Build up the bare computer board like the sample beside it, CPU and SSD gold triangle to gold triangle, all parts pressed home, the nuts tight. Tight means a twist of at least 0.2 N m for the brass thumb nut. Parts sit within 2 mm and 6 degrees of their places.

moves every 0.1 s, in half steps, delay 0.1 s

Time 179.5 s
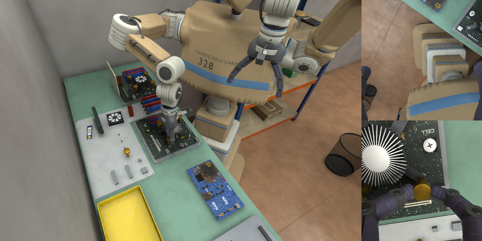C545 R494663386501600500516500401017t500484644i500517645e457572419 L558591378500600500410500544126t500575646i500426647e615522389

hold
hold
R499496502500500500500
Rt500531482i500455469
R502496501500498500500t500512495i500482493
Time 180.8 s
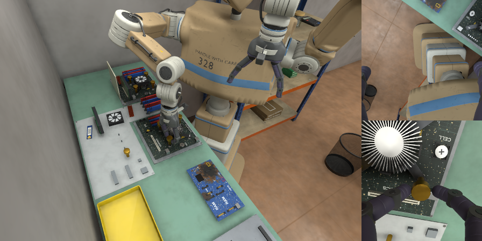C545 R494663386501600500571499429026t500479645i500521646e458568419 L558591378500600500410500544126t500575646i500426647e615522388

R499498502498386499500
R501498504497386501500i500501500e514476502
R501498504499390502500t500499500
R501496503500390500500t500498501i500502501
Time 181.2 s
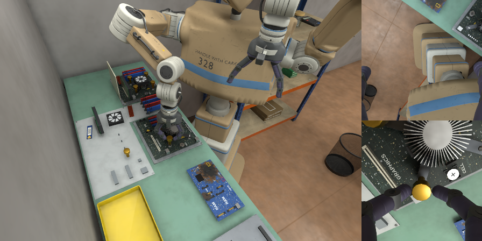C545 R494663386500600500600500505026t500479645i500521646e460564419 L558591378500600500410500544126t500575646i500426647e616522388

R500496500500388500500t500497501i500502501
R499498502498386499500i500502501e518478501
R501498503498388499500i500502500
R501496503500388500500
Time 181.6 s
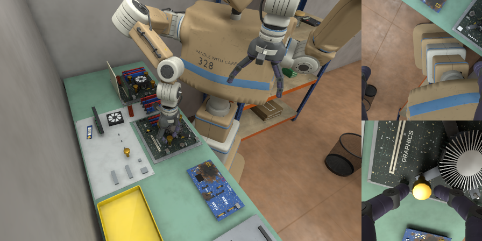C545 R494663386501600500564500577030t500476646i500523647e464560420 L558591378500600500410500544126t500575646i500426647e615522388

R501496503500388500500t500499500i500501500e506496500
R499498502498386499500e498504499
R499498502498386499500e498504499
R499498502498388499500e500502500
